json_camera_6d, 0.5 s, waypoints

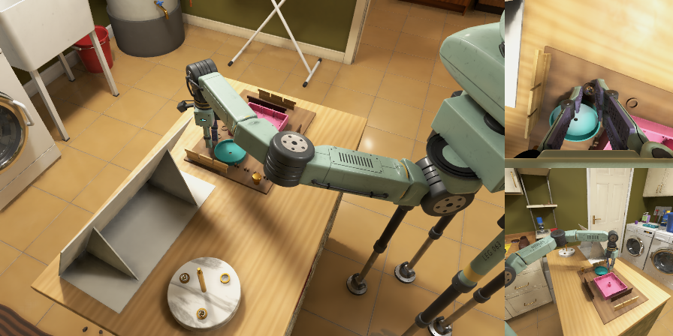R -135 -91 1158, -1 65 76, 13 -75 64, 22. Base. Camera 861, 0 -65 -76
{"arm": {"position": [-0.135, -0.091, 1.158], "rotation": [-0.991, -0.106, 0.081, 0.134, -0.753, 0.644], "gripper": 0.022}, "base": [0.000, 0.000, 0.000]}

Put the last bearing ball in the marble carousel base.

{"arm": {"position": [-0.135, -0.087, 1.162], "rotation": [-0.991, -0.106, 0.081, 0.133, -0.754, 0.643], "gripper": 0.009}, "base": [0.000, 0.000, 0.000]}
